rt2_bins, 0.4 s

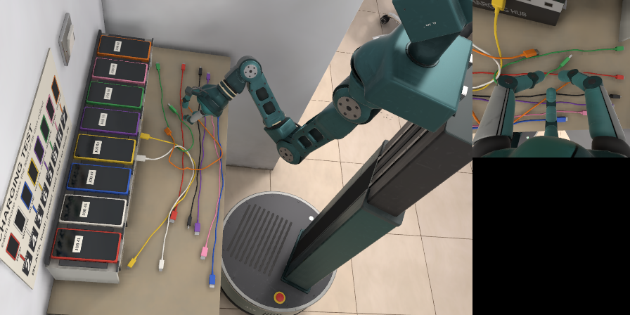R 486 4 66, 54 11 -84, 7 -99 -8, 28, tips 0 -22 152, 19 11 153, -19 11 152. Base. Camera 205 733 1228, 7 -49 -87, -89 -41 17

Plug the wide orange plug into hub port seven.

0 133 131 131 58 94 185 207 128 128 128 128 128 128 128 128 128 128 128 128
